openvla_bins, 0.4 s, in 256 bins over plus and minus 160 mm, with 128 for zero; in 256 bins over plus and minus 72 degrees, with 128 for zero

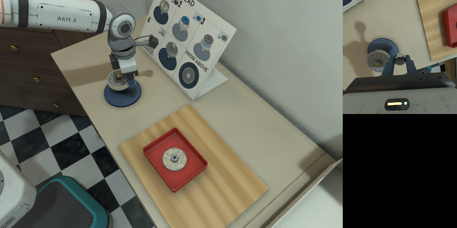R -136 -111 749, -1 55 83, 30 80 -52, 28. Camera 709, 1 -55 -83

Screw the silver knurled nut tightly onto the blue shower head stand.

90 93 154 128 118 113 0
